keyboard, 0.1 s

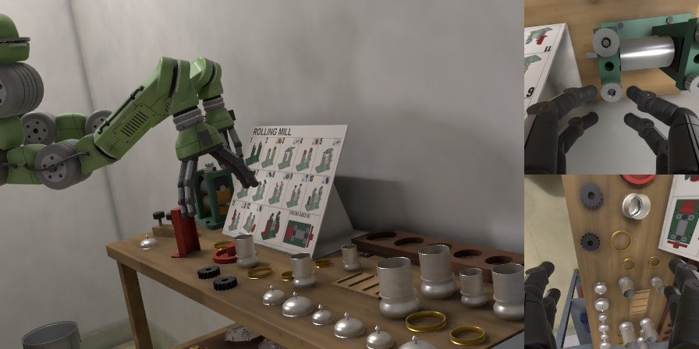R -131 247 1329, 20 98 -5, 84 -14 52, 126, tips 18 -74 147, 18 74 147, -18 74 147, -18 -74 147. L -137 253 1872, 9 100 4, -40 0 92, 32, tips 19 24 146, 18 -24 146, -18 -24 147, -18 24 146. Base. Camera 430, -3 16 99, 98 17 0

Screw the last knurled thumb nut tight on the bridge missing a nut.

L> a2 w2 q12
